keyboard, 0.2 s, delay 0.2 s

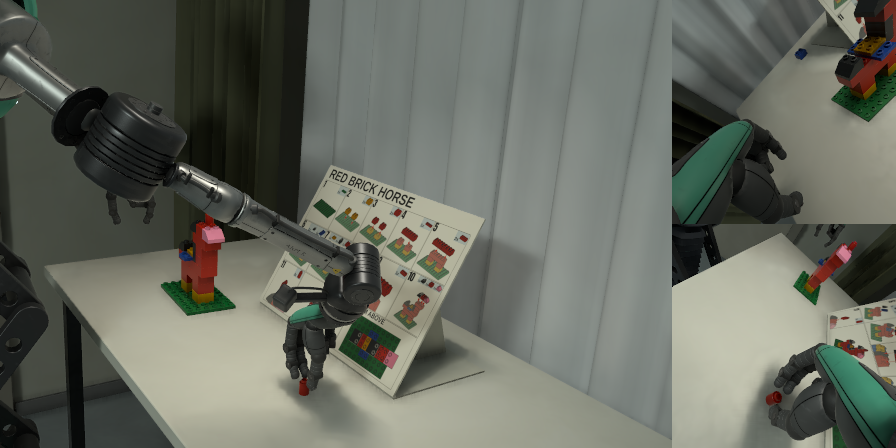R -13 505 964, 0 100 1, -50 -1 87, 21, tips 15 29 124, 23 65 125, 6 65 126, -10 40 66, -22 39 60. L -409 430 1481, 0 100 0, -95 0 -31, 28, tips 15 -17 124, 15 -77 125, 7 -44 74, -10 -40 66, -21 -39 60. Camera 537, 2 27 96, 100 -6 0

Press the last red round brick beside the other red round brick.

R> f1 x12 thumb 0 1 0 index 0 -2 0 middle 0 -3 -1 L> x1
